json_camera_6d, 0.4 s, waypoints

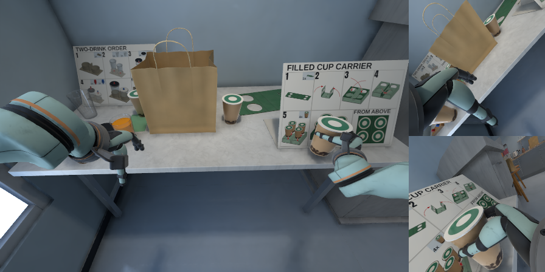R 403 -11 511, -13 -47 88, 99 -11 9, 72, tips 12 -4 105, 17 82 106, 3 79 105. L -169 62 377, 2 75 66, -6 66 -74, 81, tips 12 11 103, 17 -89 104, 3 -89 105. Base. Head 4 22. Camera 445, -2 -75 -66
{"right": {"position": [0.403, -0.011, 0.511], "rotation": [-0.054, -0.878, -0.475, 0.990, -0.108, 0.087], "gripper": 0.072, "thumb": [0.012, -0.004, 0.105], "index": [0.017, 0.082, 0.106], "middle": [0.003, 0.079, 0.105]}, "left": {"position": [-0.169, 0.062, 0.377], "rotation": [0.998, 0.025, -0.063, -0.063, 0.665, -0.744], "gripper": 0.081, "thumb": [0.012, 0.011, 0.103], "index": [0.017, -0.089, 0.104], "middle": [0.003, -0.089, 0.105]}, "base": [0.000, 0.000, 0.000], "head": [0.070, 0.384]}

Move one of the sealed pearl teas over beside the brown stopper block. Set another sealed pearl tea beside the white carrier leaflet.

{"right": {"position": [0.404, 0.002, 0.520], "rotation": [-0.045, -0.860, -0.507, 0.990, -0.106, 0.091], "gripper": 0.056, "thumb": [0.016, 0.036, 0.102], "index": [0.016, 0.058, 0.107], "middle": [0.004, 0.063, 0.103]}, "left": {"position": [-0.169, 0.063, 0.377], "rotation": [0.998, 0.025, -0.063, -0.064, 0.665, -0.744], "gripper": 0.081, "thumb": [0.013, 0.011, 0.104], "index": [0.017, -0.089, 0.104], "middle": [0.003, -0.089, 0.105]}, "base": [0.000, 0.000, 0.000], "head": [0.067, 0.384]}
